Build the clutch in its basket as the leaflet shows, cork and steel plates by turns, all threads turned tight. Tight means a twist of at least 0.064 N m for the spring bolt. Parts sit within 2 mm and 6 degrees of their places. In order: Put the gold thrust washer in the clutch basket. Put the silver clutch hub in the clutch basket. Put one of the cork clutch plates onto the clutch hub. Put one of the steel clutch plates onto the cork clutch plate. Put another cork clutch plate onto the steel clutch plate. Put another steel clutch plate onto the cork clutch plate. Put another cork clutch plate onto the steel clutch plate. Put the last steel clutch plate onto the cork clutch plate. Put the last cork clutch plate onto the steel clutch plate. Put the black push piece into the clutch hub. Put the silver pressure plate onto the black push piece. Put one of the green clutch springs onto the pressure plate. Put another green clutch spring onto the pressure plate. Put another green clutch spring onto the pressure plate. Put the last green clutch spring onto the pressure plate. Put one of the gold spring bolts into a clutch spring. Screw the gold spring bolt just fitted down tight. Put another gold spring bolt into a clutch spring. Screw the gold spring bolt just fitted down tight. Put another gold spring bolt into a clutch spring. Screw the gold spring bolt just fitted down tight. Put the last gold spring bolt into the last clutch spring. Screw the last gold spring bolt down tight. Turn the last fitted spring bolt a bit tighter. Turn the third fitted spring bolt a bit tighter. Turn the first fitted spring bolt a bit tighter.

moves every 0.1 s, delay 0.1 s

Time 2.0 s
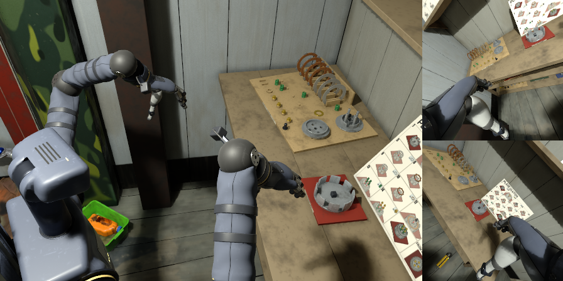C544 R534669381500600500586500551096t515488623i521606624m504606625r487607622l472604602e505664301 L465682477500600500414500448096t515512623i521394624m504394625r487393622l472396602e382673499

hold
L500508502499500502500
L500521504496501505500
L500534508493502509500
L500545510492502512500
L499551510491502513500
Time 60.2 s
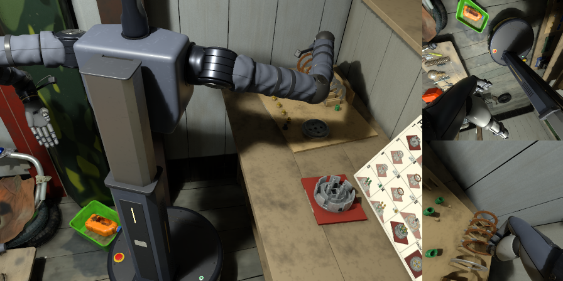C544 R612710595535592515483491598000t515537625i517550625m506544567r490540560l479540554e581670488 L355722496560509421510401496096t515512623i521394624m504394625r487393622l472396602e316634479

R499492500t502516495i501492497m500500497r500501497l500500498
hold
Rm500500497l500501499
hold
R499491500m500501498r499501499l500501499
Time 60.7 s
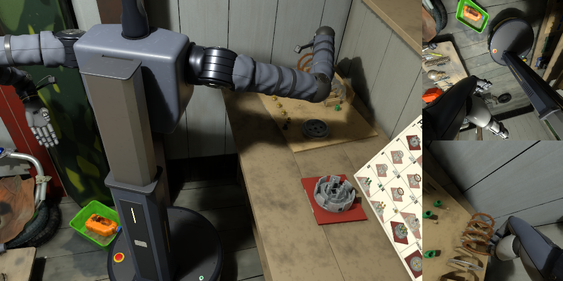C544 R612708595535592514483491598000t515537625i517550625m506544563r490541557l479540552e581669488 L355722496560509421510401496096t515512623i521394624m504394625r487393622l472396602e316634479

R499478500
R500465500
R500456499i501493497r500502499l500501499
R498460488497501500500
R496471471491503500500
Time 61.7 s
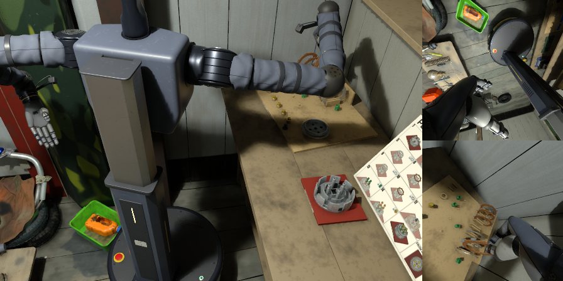C544 R608687566535592482491522597000t515537625i517550625m506545562r490543556l478542550e586654475 L355722496560509421510401496096t515512623i521394624m504394625r487393622l472396602e316634479

R494507448482504500500
R494508448483504500500
R494510448483504501500t503517494
R495511449482505501500
R496513449482505500500
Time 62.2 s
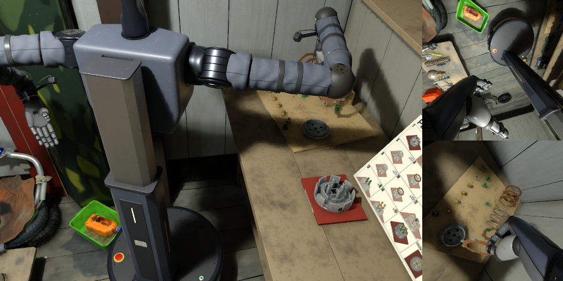C544 R605691536533581451498552585000t515537625i517550625m506545562r490543556l478542550e586644461 L355722496560509421510401496096t515512623i521394624m504394625r487393622l472396602e316634479

R496514449483504500500
R496514449484505500500
R496515449484505500500
R496516450483505500500e495485486
R497517451483505500500e495487488
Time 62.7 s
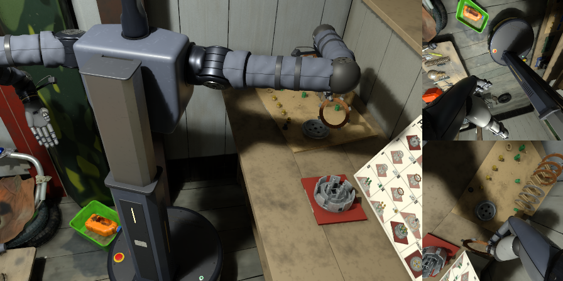C544 R603698509529563428505574567000t515537625i517550625m506545562r490543556l478542550e584634452 L355722496560509421510401496096t515512623i521394624m504394625r487393622l472396602e316634479

R497517451484505499500e495487490
R497518450484505499500
R497519451484505500500
R497520451484506500500
R497520451484506500500
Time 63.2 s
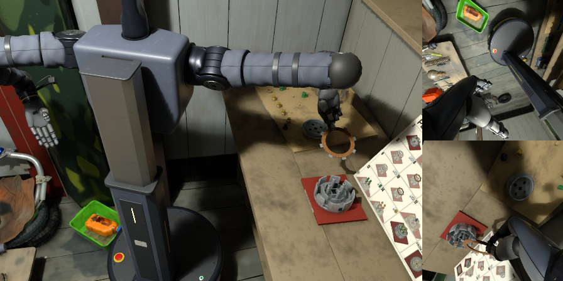C544 R601707481521538410511591540000t515537625i517550625m506545562r490543556l478542550e582627447 L355722496560509421510401496096t515512623i521394624m504394625r487393622l472396602e316634479

R497520452484505500500t503517494i501494498
R497520453485505500500
R497521463488504500500
R498521478493502500500
R499515491497501500500
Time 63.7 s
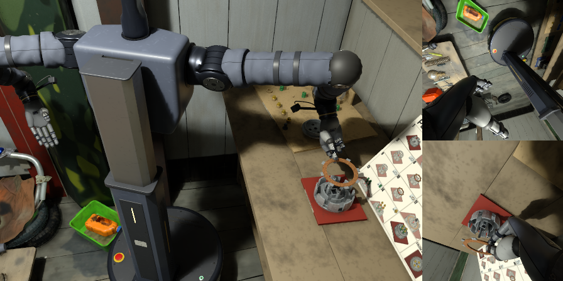C544 R599719456512511401513598513000t515538625i517551625m506545562r490543556l478542550e583629450 L355722496560509421510401496096t515512623i521394624m504394625r487393622l472396602e316634479

R500506498
hold
hold
R499502500502499498500
R500506501504500497500
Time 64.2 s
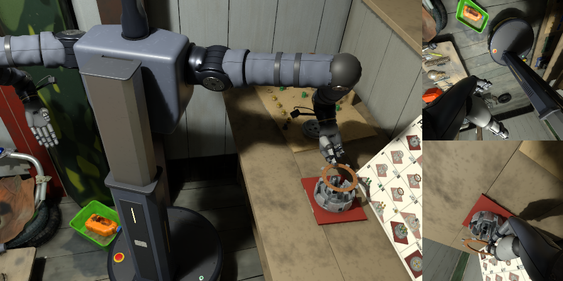C544 R599721455513512402514598514000t515538624i517551626m506545562r490543556l478542550e583630451 L355722496560509421510401496096t515512623i521394624m504394625r487393622l472396602e316634479

R500511500505500497500i501492497
R500516500504500498500
R500520500502500499500
R501521500
R500518500501500500500
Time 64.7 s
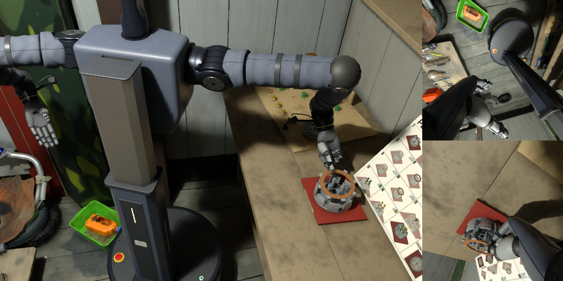C544 R599730455513517402518597519000t515538625i517551625m506545562r490543556l478542550e584634452 L355722496560509421510401496096t515512623i521394624m504394625r487393622l472396602e316634479

R500513500
R500510500
R500509500
R499509500
R499509500
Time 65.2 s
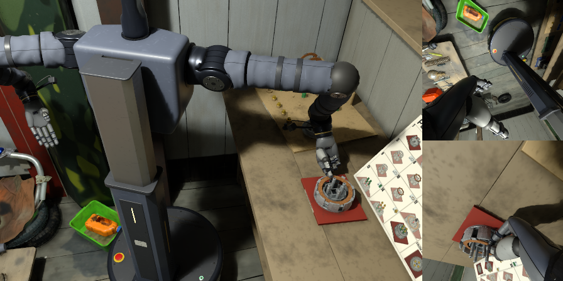C544 R599736455513517402518597519000t515538625i517551625m506545562r490543556l478542550e585639454 L355722496560509421510401496096t515512623i521394624m504394625r487393622l472396602e316634479

R500506500
hold
hold
Rt502512496i501494498
Rt501504499i500498500
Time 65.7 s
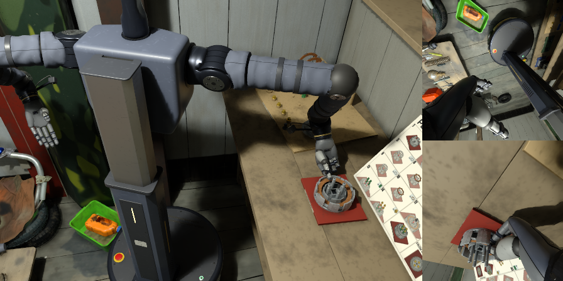C544 R599738455513517402518597519000t515538625i517551625m506545562r490543556l478542550e585640454 L355722496560509421510401496096t515512623i521394624m504394625r487393622l472396602e316634479

Rt500499500i500501500
Rt500498500i500502501
Rt500498499i499504501
Rt500497499i499506501
Rt501494500i498515501m500499505r500498504l500499504
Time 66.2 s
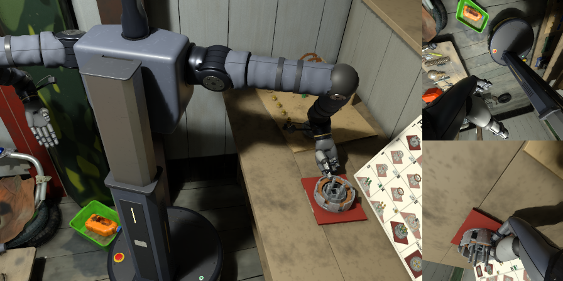C544 R599738455513517402518597519000t515534624i516553626m506545562r490543556l478542550e585640454 L355722496560509421510401496096t515512623i521394624m504394625r487393622l472396602e316634479

Rt500496500i498516500m500498507l500499503
Rt500501500i499509498m500499508r500498507l501498505
Ri499506498r500499504l501499502
R501501501m500500504r500500504l500500502
R501500507r500500502l500500502
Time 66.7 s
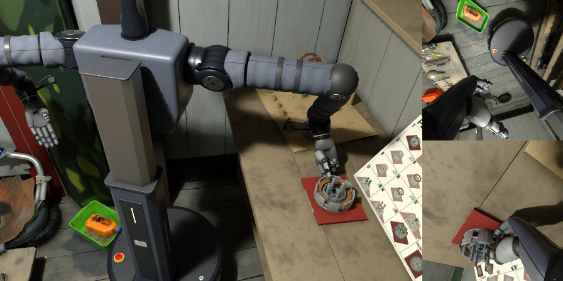C544 R598738455513517402517597519004t515533624i516561623m506543572r490541563l478540556e585640454 L355722496560509421510401496096t515512623i521394624m504394625r487393622l472396602e316634479

R500499514i499504501m500500502r500500502
R499496517i499503502r500500502
R499491518l500500502
R499483513i500499501
R499477508i500496500r500499501l501500501
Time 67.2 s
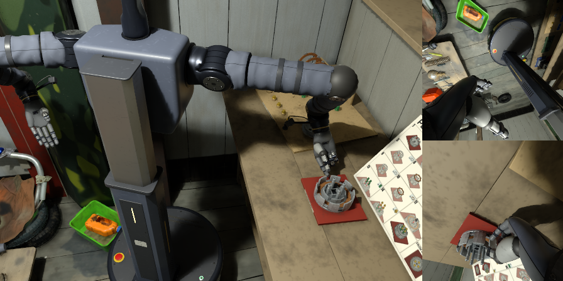C544 R598733463513517402518596520006t515533624i515565625m506543574r490541566l478540559e585641455 L355722496560509421510401496096t515512623i521394624m504394625r487393622l472396602e316634479

R499477505i500496500l501500501
R500481504i500497500
R500490502
hold
R500500500
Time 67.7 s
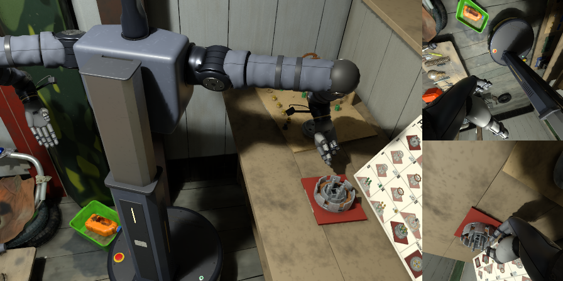C544 R598725465513517402518596520004t515533624i515561626m506543574r490540567l479539560e584636453 L355722496560509421510401496096t515512623i521394624m504394625r487393622l472396602e316634479

hold
R500499502t500497500i500503500
R502497510504499500500
R505495520508498501500
R507492530512497501500
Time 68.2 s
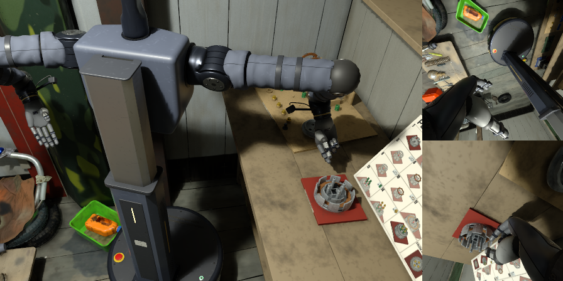C544 R598725468514522403517596524007t515531624i516563626m506544574r490540567l479539560e584636453 L355722496560509421510401496096t515512623i521394624m504394625r487393622l472396602e316634479

R508490537516496501500
R508489539517496502500
R509488540517496502500
R510489541517496501500
R509490540517496501500
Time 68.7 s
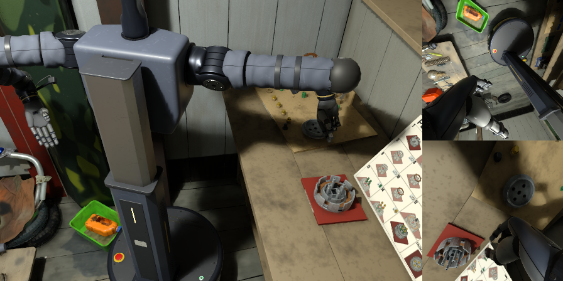C544 R604719492520552417511583555008t515530624i516563626m506544574r490540567l479539560e584633451 L355722496560509421510401496096t515512623i521394624m504394625r487393622l472396602e316634479

R509490540517495502500
R509489540518495502500
R510489540518496502500
R510489540517496501500
R509490540517496501500
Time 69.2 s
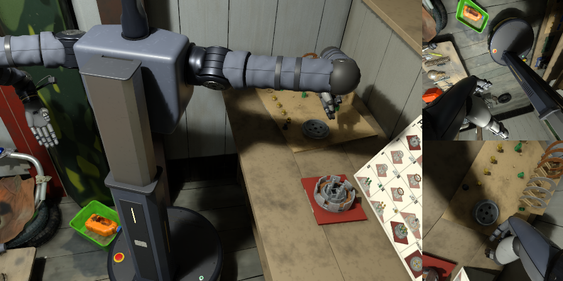C544 R609715513524575438504563578008t515530624i516563626m506544574r490540567l479539560e584635452 L355722496560509421510401496096t515512623i521394624m504394625r487393622l472396602e316634479

R509491539518496502500
R510490539518495502500
R510490539517495501500
R509491539517496501500
R510491540518496501500
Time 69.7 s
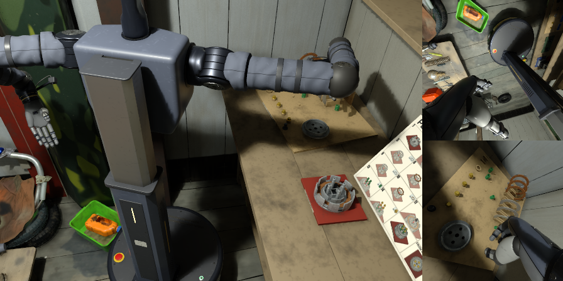C544 R614710539525592471494531595008t515530624i516563626m506544574r490540567l479539560e585640456 L355722496560509421510401496096t515512623i521394624m504394625r487393622l472396602e316634479

R510491539518496501500
R510491539517496502500
R510491538517496502500
R509494535516496501500e502510513
R508502525511497500500
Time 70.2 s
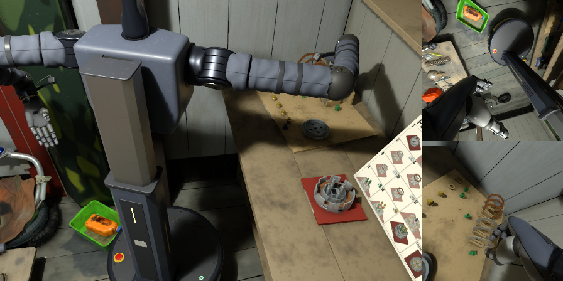C544 R620705561523597504486499599008t515530624i516563626m506544574r490540567l479539560e586647463 L355722496560509421510401496096t515512623i521394624m504394625r487393622l472396602e316634479

R507509515507498500500
R503509506
hold
hold
hold
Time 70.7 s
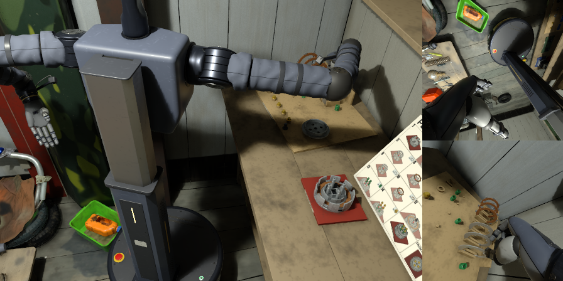C544 R622708566523597511484493598008t515530624i516563626m506544574r490540567l479539560e586650465 L355722496560509421510401496096t515512623i521394624m504394625r487393622l472396602e316634479

R503508500500500501500
R507517501500500503500
R508521501
R506521501500500501500
R504518501
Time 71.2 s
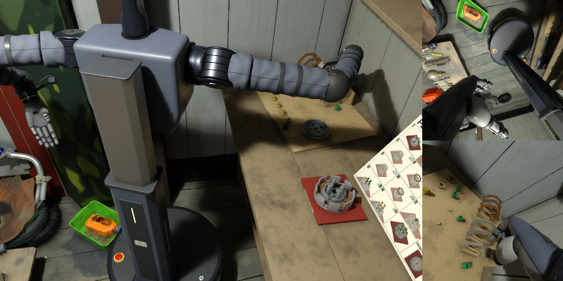C544 R624716566520597511484492598008t515530624i516563626m506544574r490540567l479539560e586654469 L355722496560509421510401496096t515512623i521394624m504394625r487393622l472396602e316634479

R502512500
R501506500
R501502500
hold
hold
Rt500505500i500496500
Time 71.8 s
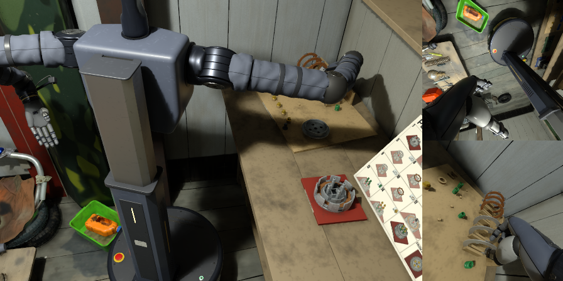C544 R625720566520597511484492598008t515530624i516563626m506544574r490540567l479539560e586656470 L355722496560509421510401496096t515512623i521394624m504394625r487393622l472396602e316634479

Ri500495500
Rt500505500i500494500
Rt500504500i501494500
Rt500504500i501494500
Rt500504500i501494500
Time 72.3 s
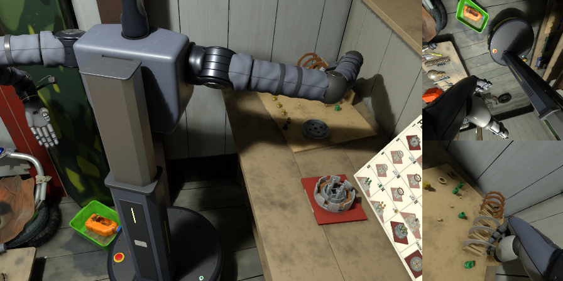C544 R625720566520597511484492598000t515537624i516555626m506543574r490540567l479539560e586656470 L355722496560509421510401496096t515512623i521394624m504394625r487393622l472396602e316634479

Rt500504500
Rt500502500
Rt501505498i501494498r500500499l500500499
Rt501509496i502489496m500500497r500500497l500500497
R499498500t501513495i502486495
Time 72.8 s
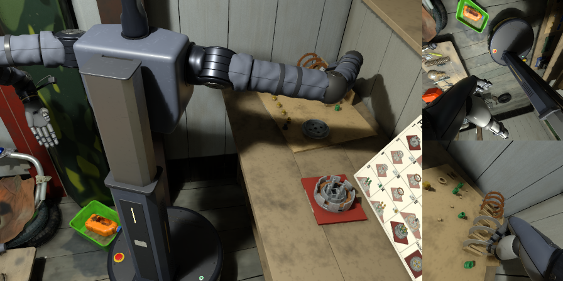C544 R625720566520597511484492598000t515539624i517552626m506544573r490540565l479540558e586656470 L355722496560509421510401496096t515512623i521394624m504394625r487393622l472396602e316634479

R498489500i502488495m500500497r500500497l501500497
R498479499i502487495m500500497r500500497
R497474498i502488495m500500497r500500497l501501498
R496476499m500500497r500500497l500500498
R498485499
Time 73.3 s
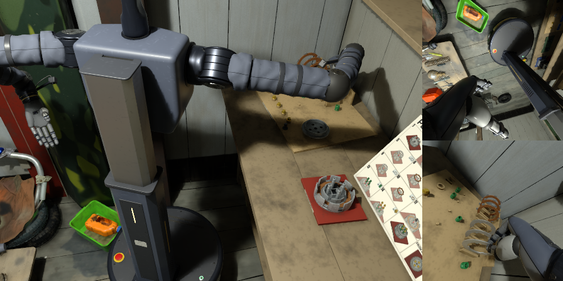C544 R624710566520597511484492598000t515539624i517551625m506544568r490540561l479540554e586652467 L355722496560509421510401496096t515512623i521394624m504394625r487393622l472396602e316634479

Rm500500497r500501497l500500498
hold
Rm500500497r500501498l500501498
R500497500
R500486500m500501498r500501499l500501499
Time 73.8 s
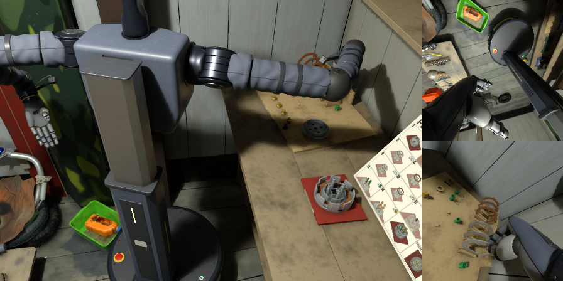C544 R624708566520597511484492598000t515539624i517551625m506544564r490541557l478541552e586651467 L355722496560509421510401496096t515512623i521394624m504394625r487393622l472396602e316634479

R500474500
R500462500
R499457497499500501500t502513495r499501499
R496470483493501500500
R491489468487502499500
